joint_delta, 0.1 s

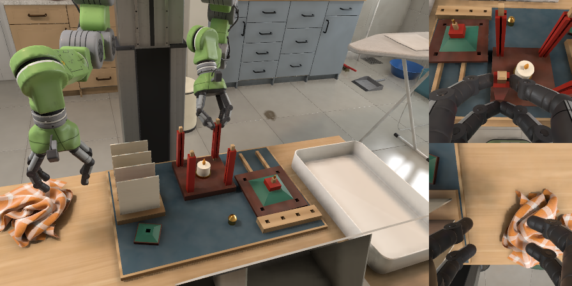R joints 14 16 77 17 124 143 -161, 578 -322 153, 0 0 -100, 2 -100 0, 62, tips 18 -39 147, 18 39 147, -18 39 146, -18 -39 147. L joints -30 -52 69 108 15 -107 148, 438 84 149, 65 0 -76, -1 -100 0, 12, tips 18 14 146, 18 -13 146, -18 -5 145, -18 5 145. Torso joints 663. Base. Camera 1200 -234 679, -75 31 -59, 33 94 8

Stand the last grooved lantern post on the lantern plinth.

R500500500500500500500501t500500500i500500500m500500500r500500500 L501500492500495511496488t500482491i500528486m500525485r500475485 B500500500
